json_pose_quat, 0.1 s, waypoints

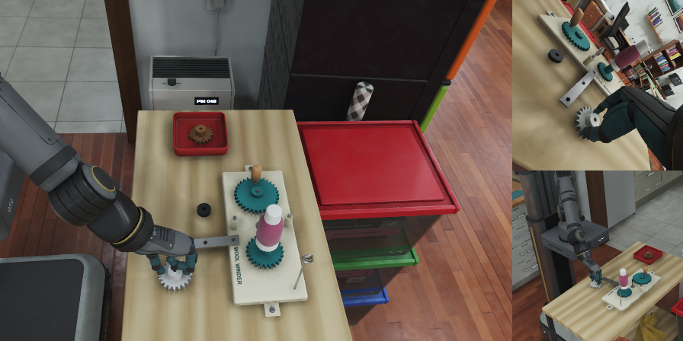R 479 -233 22, -1 -8 -100, 100 -9 0, 16, tips 13 19 105, 12 60 106, 6 37 62. Base. Camera 501 -580 673, 16 64 -76, 99 -13 10
{"arm": {"position": [0.479, -0.233, 0.022], "rotation": [0.029, 0.736, 0.675, -0.031], "gripper": 0.016, "thumb": [0.013, 0.019, 0.105], "index": [0.012, 0.060, 0.106], "middle": [0.006, 0.037, 0.062]}, "base": [0.000, 0.000, 0.000]}

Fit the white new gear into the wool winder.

{"arm": {"position": [0.480, -0.234, 0.022], "rotation": [0.030, 0.733, 0.678, -0.033], "gripper": 0.006, "thumb": [0.013, 0.026, 0.105], "index": [0.013, 0.050, 0.106]}}
